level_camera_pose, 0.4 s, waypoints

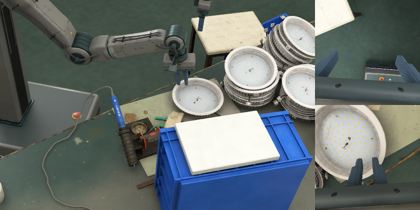R 167 1280 1313, 20 98 -1, -97 20 15, 17. L 269 1298 1714, 0 100 0, -20 0 -98, 110. Camera 1357, 4 73 68, 100 -6 0
R542820578520598499403520515017 L567824678500600500480500402110

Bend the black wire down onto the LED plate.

R549819575513599502403513478006 L567824679
